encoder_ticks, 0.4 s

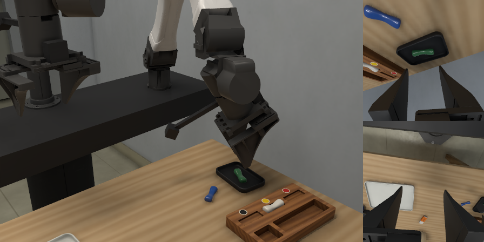R joints 36 4 99 75 91 36, 262 -126 980, 4 1 -100, 1 100 1, 75. L joints 24 30 99 44 121 80, 445 184 836, 29 43 -86, -84 54 -1, 56. Camera 835 -358 1208, -66 63 -41, 69 72 1
2455,2098,3171,2900,3082,2462,75,2320,2395,3175,2552,3421,2954,56

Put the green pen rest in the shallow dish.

2455,2098,3171,2900,3082,2462,75,2320,2350,3096,2674,3421,2955,56
